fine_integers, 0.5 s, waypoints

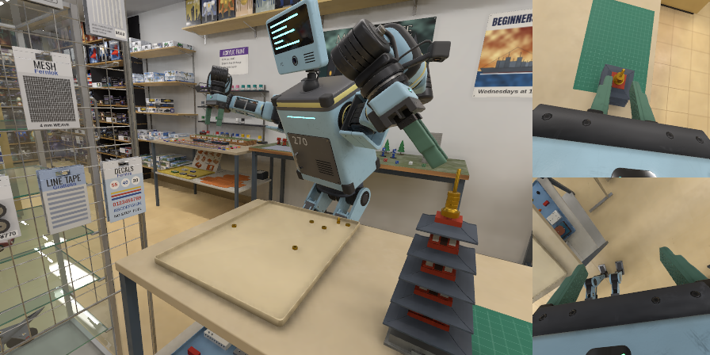R 438 -278 314, 17 0 -98, 0 -100 0, 110. L 527 690 320, -21 61 -77, 95 32 0, 27. Base. Camera 976 865 386, -58 -78 -25, -81 59 3
43820,-27811,31408,-31253,76,-2728,11000,52694,68987,32017,-14691,-20515,-5322,2737,0,0,0

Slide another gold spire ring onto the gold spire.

43821,-27806,31403,-31252,74,-2727,11000,53163,59485,30893,-14659,-20602,-5263,2737,1,-5,0
